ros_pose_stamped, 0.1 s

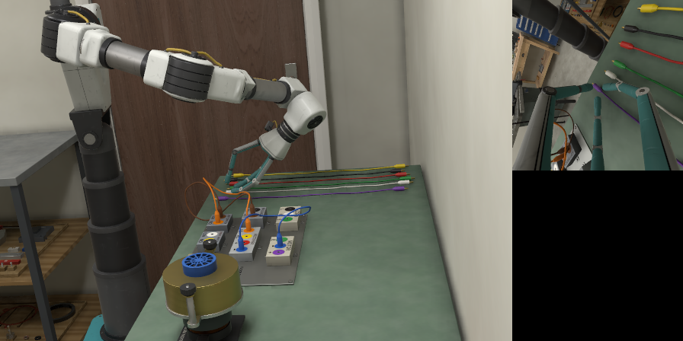R 394 -169 41, -74 14 -65, 64 -13 -76, 23, tips 0 -18 199, 15 9 199, -16 9 199. Base. Camera 516 -1955 664, -3 95 -31, 99 0 -11
pose: {position: {x: 0.3938, y: -0.1686, z: 0.0406}, orientation: {x: -0.701, y: -0.579, z: 0.266, w: 0.319}}
gripper: {position: 0.0231}
thumb: {thumb_x: 0.0000, thumb_y: -0.0178, thumb_z: 0.1994}
index: {index_x: 0.0154, index_y: 0.0091, index_z: 0.1995}
middle: {middle_x: -0.0157, middle_y: 0.0091, middle_z: 0.1993}
base: {forward: 0.0000, left: 0.0000, turn_left: 0.000}

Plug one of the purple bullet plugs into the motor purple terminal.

pose: {position: {x: 0.3718, y: -0.1717, z: 0.0216}, orientation: {x: -0.678, y: -0.621, z: 0.267, w: 0.288}}
gripper: {position: 0.0228}
thumb: {thumb_x: 0.0000, thumb_y: -0.0176, thumb_z: 0.1995}
index: {index_x: 0.0152, index_y: 0.0090, index_z: 0.1994}
middle: {middle_x: -0.0154, middle_y: 0.0090, middle_z: 0.1993}
base: {forward: 0.0001, left: 0.0000, turn_left: 0.000}
